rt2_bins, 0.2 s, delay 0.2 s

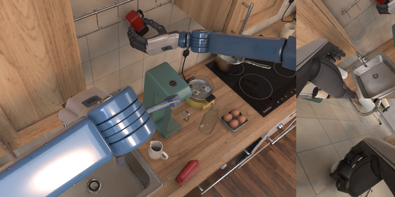R 1034 -368 577, 100 5 8, -1 87 -50, 50, tips 21 29 176, 30 101 178, 6 100 178, -18 99 173, -39 98 155. L 600 58 733, 0 0 -100, -100 0 0, 136, tips 21 15 175, 30 -148 177, 6 -149 178, -18 -150 173, -40 -147 146. Camera 286 196 1330, 46 -39 -80, -59 -81 6

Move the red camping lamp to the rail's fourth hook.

0 128 128 128 128 128 128 189 128 128 128 128 128 128 128 128 128 128 128 128 128 128 128 128 128 128 128 128 128 0 128 128 128 128 128 128 128 128 128 128 128 128 128 128 128
